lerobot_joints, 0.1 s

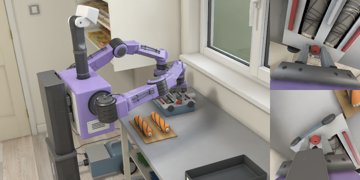R joints 95 -5 77 41 -45 -103 -160, 610 27 76, 0 -1 -100, -84 54 -1, 38. L joints 120 -5 -16 58 39 -76 105, 644 281 77, 0 0 -100, -100 -9 0, 38. Torso joints 672. Base. Camera -381 -1546 964, 38 84 -40, 90 -44 -6
{"right_j1.pos": 95.0, "right_j2.pos": -5.3, "right_j3.pos": 77.4, "right_j4.pos": 41.5, "right_j5.pos": -45.2, "right_j6.pos": -102.9, "right_j7.pos": -159.6, "right_grip.pos": 40, "left_j1.pos": 119.8, "left_j2.pos": -5.4, "left_j3.pos": -15.7, "left_j4.pos": 58.1, "left_j5.pos": 39.2, "left_j6.pos": -75.5, "left_j7.pos": 104.9, "left_grip.pos": 41, "t1.pos": 672.4, "forward.pos": 0.0, "left.pos": 0.0, "turn_left.pos": 0.0}

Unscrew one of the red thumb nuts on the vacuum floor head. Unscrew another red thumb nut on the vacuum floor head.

{"right_j1.pos": 97.1, "right_j2.pos": -6.2, "right_j3.pos": 72.4, "right_j4.pos": 41.0, "right_j5.pos": -40.6, "right_j6.pos": -100.9, "right_j7.pos": -132.3, "right_grip.pos": 46, "left_j1.pos": 120.6, "left_j2.pos": -2.8, "left_j3.pos": -11.3, "left_j4.pos": 58.3, "left_j5.pos": 33.2, "left_j6.pos": -74.6, "left_j7.pos": 78.2, "left_grip.pos": 41, "t1.pos": 672.4, "forward.pos": 0.0, "left.pos": 0.0, "turn_left.pos": 0.0}
